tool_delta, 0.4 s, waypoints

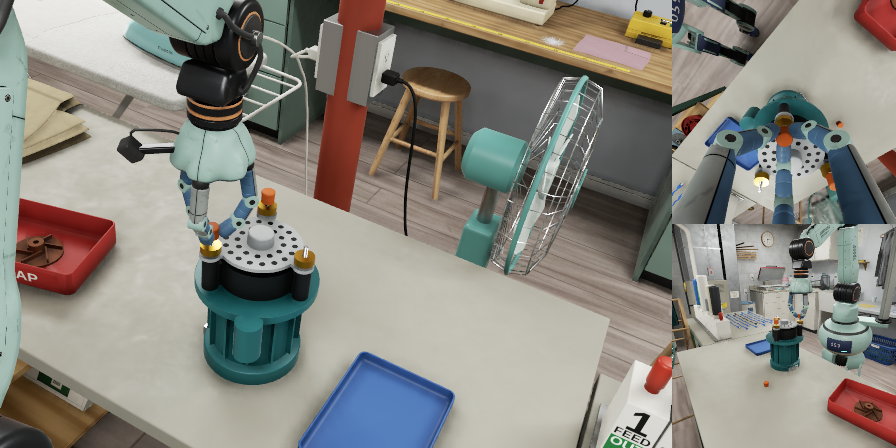R -87 496 664, 0 100 1, 21 -1 98, 13, tips 0 -14 146, 13 7 146, -13 7 146. Base. Camera 733, 8 58 81, 99 -13 0

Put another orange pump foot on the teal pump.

R500500509500500500487t500510495i486493493m511493494 B500500500
